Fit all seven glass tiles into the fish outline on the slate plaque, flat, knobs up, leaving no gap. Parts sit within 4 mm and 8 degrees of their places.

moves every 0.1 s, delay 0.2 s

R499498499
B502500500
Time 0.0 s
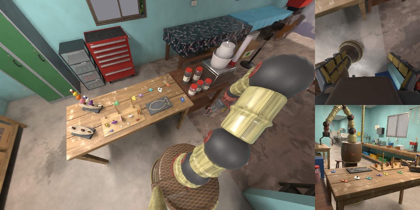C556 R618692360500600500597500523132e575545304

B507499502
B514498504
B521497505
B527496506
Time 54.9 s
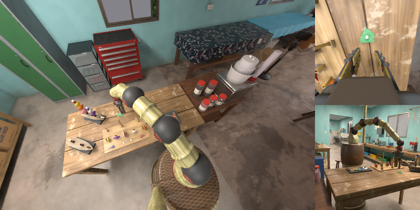C556 R408735393501600500479500598048e469604331

R487503495
hold
hold
R502498500501500501500
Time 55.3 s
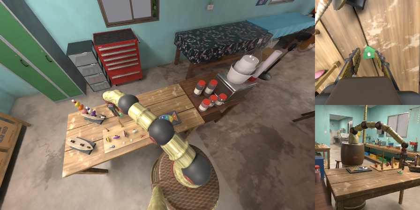C556 R396740389501600499493501600048e463615329

hold
hold
R506504501500500500482
R510510503
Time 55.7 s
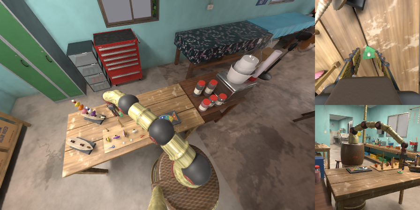C556 R395740389500600500493500600048e463615329

R512513503
R509511503
R506507502
R503503500500500500460
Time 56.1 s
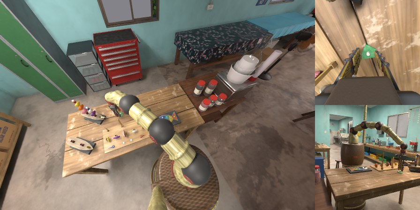C556 R398745390500600500493500600048e464617330

R501499499500500500464
hold
hold
R502498499
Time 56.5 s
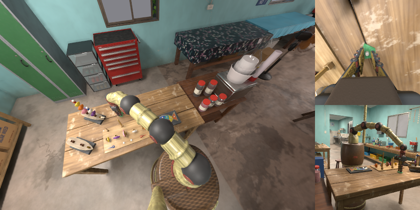C556 R399747391500600500493500600019e464619331

hold
hold
hold
R502497498
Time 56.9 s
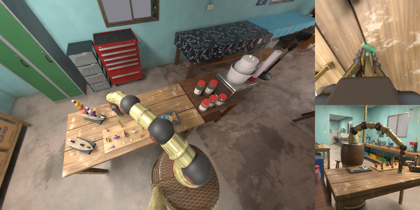C556 R399747391500600500493500600012e464619331

hold
hold
hold
R502489499
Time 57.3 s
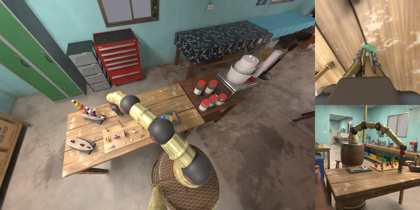C556 R399747391500600500493500600012e464618331

R503480500
R511471503500499501500
R524470505500498500500
R537472510500497500500
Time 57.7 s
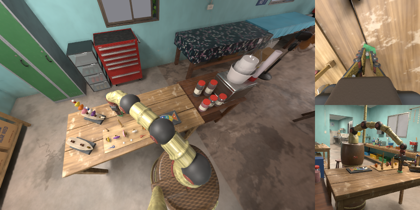C556 R400744391500600500493500600012e465615330

R547478513500495500500
R556486514499494499500
R561491514500494499500
R564495512500494499500
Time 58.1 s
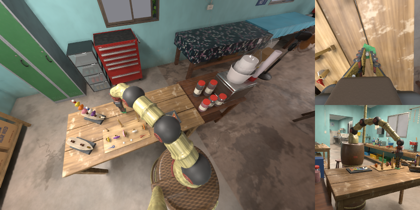C556 R414733395499600500488499599012e473600333

R565496508500494499500
R565497503500494499500
R565498499500494499500
R564498493500494499500
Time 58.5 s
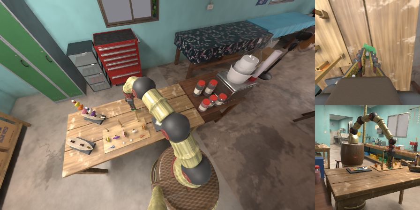C556 R440731400499600500479500598012e486590336

R563498487500494499500
R562498480500494499500
R560499474500494499500
R558499469500494499500
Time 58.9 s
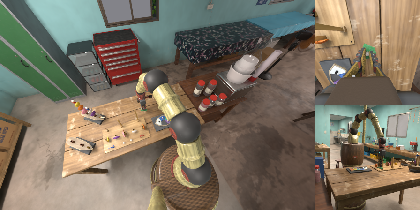C556 R467731398500600500470500596012e500581337

R556498465500494499500
R553498462499494499500
R550498460499494499500
R546499462499494500500
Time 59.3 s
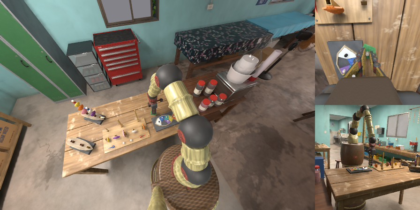C556 R492731385500600501462499592012e512572333

R540501465500495500500
R531509472500496499500
R522516480
R511519489499499499500
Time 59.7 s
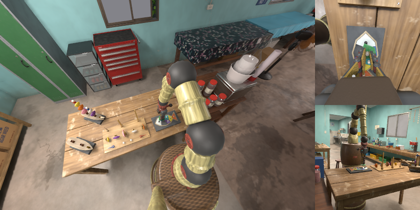C556 R511731370499600500454499589012e523566329

R504515496
R501508499
hold
hold
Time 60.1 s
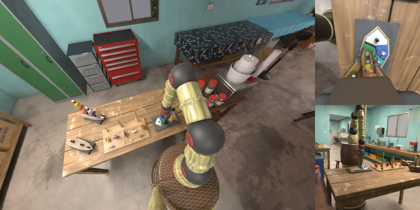C556 R517739364500600500452500588012e524570332

hold
R501498500
hold
R500499501
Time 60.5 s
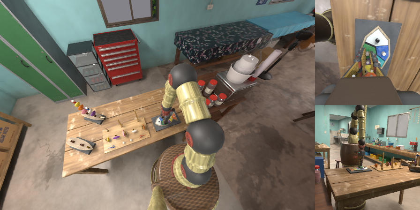C556 R517740364500600500452500588012e524571332

R500499501
hold
hold
hold
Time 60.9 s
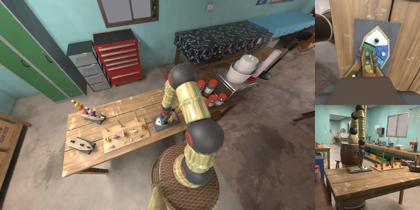C556 R517740365500600500452500588012e524571332

R500500498500501500500
R499502498
R499504498500501500500
R501504499
R502504499
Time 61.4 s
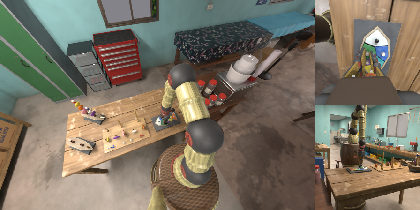C556 R516741364500600500453500588012e523572333

R501504499501500501510
R501502499
R501500499500500500500
hold
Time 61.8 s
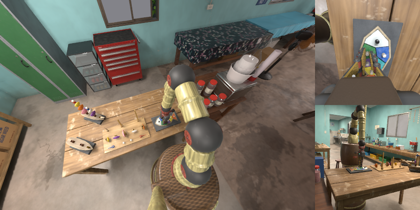C556 R516743364500600500453500588012e523574334

hold
R501499499
hold
hold
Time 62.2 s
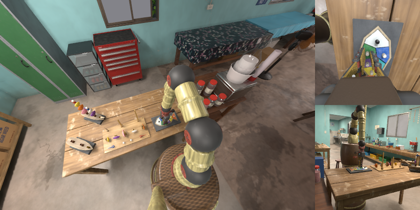C556 R516744364500600500453500588020e523574334

hold
hold
hold
R501499498
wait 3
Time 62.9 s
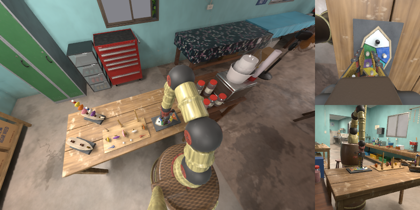C556 R516744364500600500453500588022e523574334

R501488499
R501477500
R497470501
R493468501500500500540
R488464503500500500540
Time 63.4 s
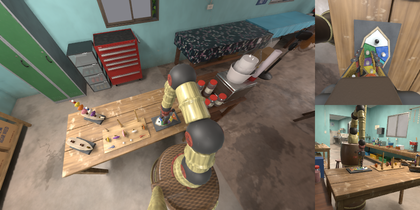C556 R516739364500600500453500588022e524570331

R485462504500500500540
R487467504499500500540
R491477502499500500540
R495488501500500501540
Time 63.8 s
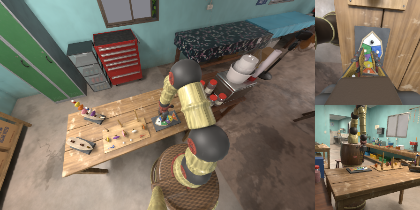C556 R511724366500600501453499588022e523560323

R499496500500500501540
R501499499500500500540
R502499500500500500535
hold
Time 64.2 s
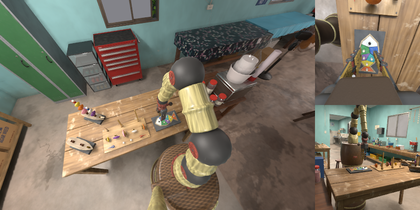C556 R508719366500600500453500588046e523556320

hold
hold
hold
hold
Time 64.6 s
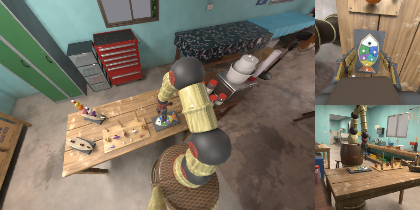C556 R508719366500600500453500588081e523556320

hold
hold
hold
hold
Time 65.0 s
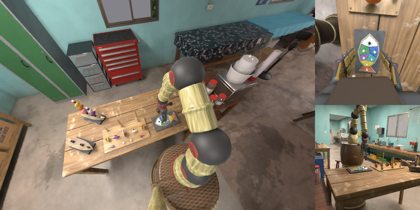C556 R508719366500600500453500588081e523556320

hold
hold
hold
hold
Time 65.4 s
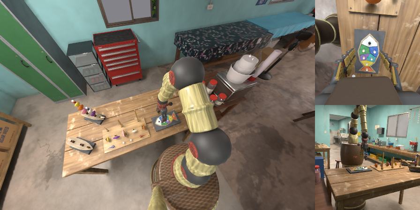C556 R508719366500600500453500588081e523556320

done
